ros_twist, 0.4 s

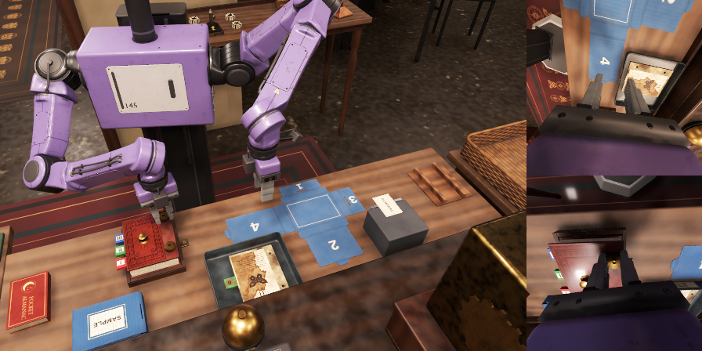R 400 28 74, 0 0 -100, -39 92 0, 24. L 420 293 173, 0 0 -100, 97 26 0, 40. Base. Camera 1093 242 869, -72 5 -69, 7 100 0

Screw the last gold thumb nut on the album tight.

right_twist: {linear: {x: 0.000, y: 0.000, z: 0.000}, angular: {x: 0.00, y: 0.00, z: 0.00}}
right_gripper: {position: 0.000}
left_twist: {linear: {x: 0.000, y: 0.000, z: 0.000}, angular: {x: 0.00, y: 0.00, z: 0.00}}
left_gripper: {position: 0.040}
cmd_vel: {linear: {x: 0.000, y: 0.000}, angular: {z: 0.000}}
